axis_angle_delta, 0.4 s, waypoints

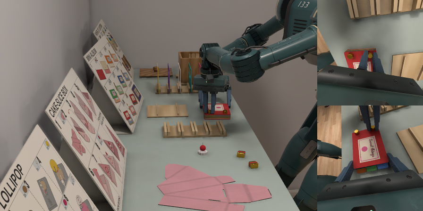R 379 -127 19, 6 75 -66, 100 -7 1, 94. L 414 -20 35, 1 1 -100, 94 -35 0, 14. Base. Camera 644 1780 597, -3 -96 -29, -100 3 -2

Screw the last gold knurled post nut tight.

right rotation: 0.16 0.97 -0.19 0.2; gripper: 8.8
left position: 0.0 0.0 0.0; rotation: 0.00 0.00 -1.00 23.1; gripper: 0.0
base: 0.0 0.0 0.0
